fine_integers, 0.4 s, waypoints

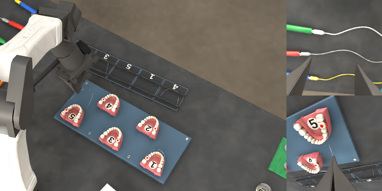R 371 -174 64, 23 -21 -95, 12 97 -19, 0. L 399 293 113, -2 -1 -100, -1 100 -1, 75. Camera 19 -637 931, 44 31 -84, 62 -79 4
37114,-17406,6395,1348,28750,-2997,0,39920,29280,11266,122,-31215,148,7500

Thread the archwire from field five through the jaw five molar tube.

35994,-17439,5806,1782,28576,-3218,0,39919,29267,11262,117,-31214,149,7500
